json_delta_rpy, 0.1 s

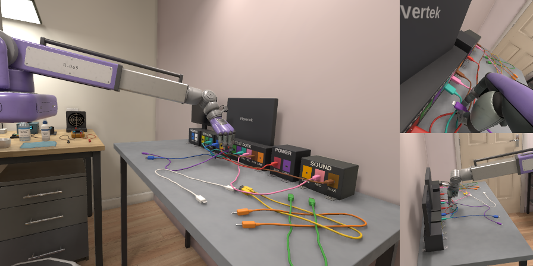R 821 -126 63, 16 7 -98, 20 -98 -4, 0, tips 15 37 122, 17 59 122, 7 33 70, -8 29 64, -17 31 56. Base. Camera 405 -894 248, 35 93 -14, 94 -34 5

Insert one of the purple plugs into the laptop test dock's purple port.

{"arm": {"position": {"x": 6.8, "y": 1.5, "z": -2.0}, "rotation": {"roll": -0.2, "pitch": 0.7, "yaw": -0.5}}}
